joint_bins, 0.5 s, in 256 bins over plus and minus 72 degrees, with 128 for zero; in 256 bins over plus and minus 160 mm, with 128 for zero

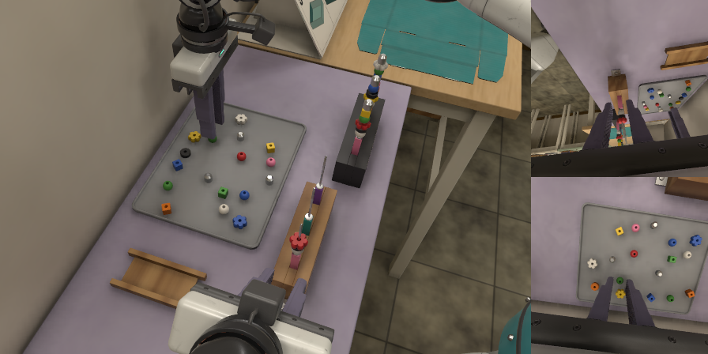R joints 91 44 -97 66 -87 85 -154, 572 -348 48, 0 0 -100, 7 100 0, 25. L joints 108 29 -117 112 -56 27 145, 384 -72 111, -5 -70 -71, 100 -7 -1, 28. Torso joints 304. Base. Camera 355 151 605, 14 -59 -79, -96 -27 3

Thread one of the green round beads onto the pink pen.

123 126 127 125 127 123 127 49 128 128 128 128 128 128 128 55 128 128 128 128
